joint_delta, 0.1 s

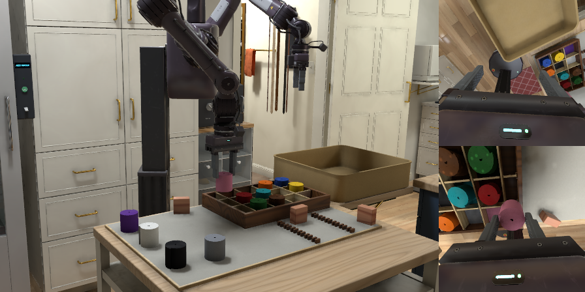R joints 43 127 -90 138 -44 -8 -25, 152 -436 136, 0 0 -100, -84 -54 0, 51. L joints 151 -8 -134 96 -27 55 -159, 441 -55 373, 0 0 -100, 0 -100 0, 110. Torso joints 885. Base. Camera 108 -1868 523, 2 98 -21, 100 -2 1

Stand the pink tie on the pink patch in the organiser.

R497445526530472454574490 L500500500500500500500500 B500500500
